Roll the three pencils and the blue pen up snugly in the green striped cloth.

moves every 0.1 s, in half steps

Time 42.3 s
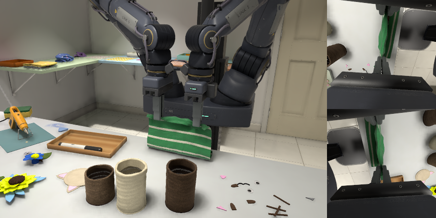C519 R498567421500600500460500408006e450477473 L526567409500600500540500592002e582463435

R529500566e505478524 L529498566
R529508566e506482519 L529508566
R528516563e506486512 L528518563
R527526562e508492503 L527526562
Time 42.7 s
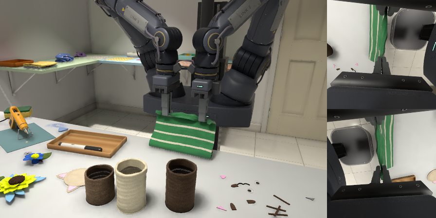C519 R503569433500600500460500408006e452472478 L531569421500600500540500592002e586459441

R523540554 L524538555
R518550546 L520548544
R514556535 L515556533
R511558525500500500514 L511560525500500500518
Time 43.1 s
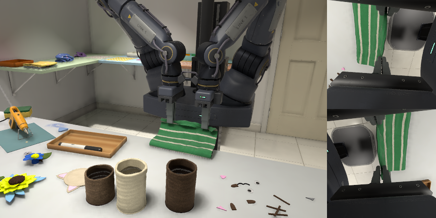C519 R508579443500600500460500408006e454473475 L535579430500600500540500592002e583459441

R507552518 L508554516
R505542511 L504542508
R502524504 L501524506
R500512503 L500512503
